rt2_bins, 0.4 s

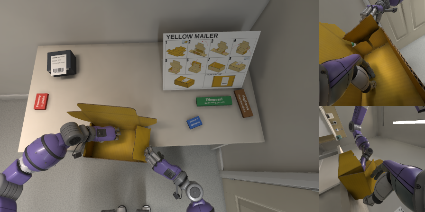R 437 -173 880, 76 40 -50, 9 70 70, 60, tips 15 9 125, 21 84 125, 4 85 125, -13 85 121. L 512 30 816, 6 1 -100, -16 99 0, 11, tips 15 -35 122, 21 -59 123, 4 -63 124, -12 -66 122. Base. Camera 369 -189 1721, 32 -1 -95, 0 -100 1

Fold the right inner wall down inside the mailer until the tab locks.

0 128 128 128 128 128 128 93 128 128 128 129 129 128 128 128 128 128 128 128 128 128 128 128 128 128 203 128 128 128 128 128 128 128 128 128 128 128 128 128 128 128
